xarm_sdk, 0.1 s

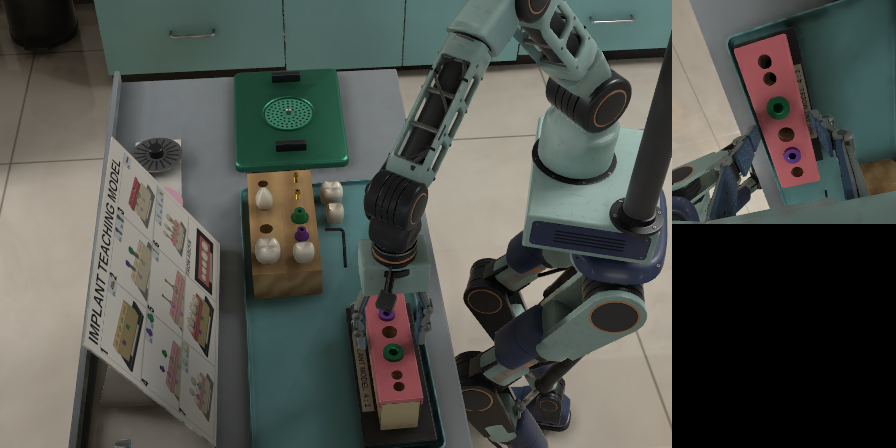R 281 461 105, -1 0 -100, 95 30 -1, 76. Camera 155 1427 1318, 15 -69 -71, -98 -21 0
arm.set_servo_cartesian([281.2, 460.6, 105.2, -179.4, -0.3, 107.7])
arm.set_gripper_position(469)

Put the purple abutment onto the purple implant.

arm.set_servo_cartesian([281.2, 460.6, 114.2, -179.3, -0.3, 107.7])
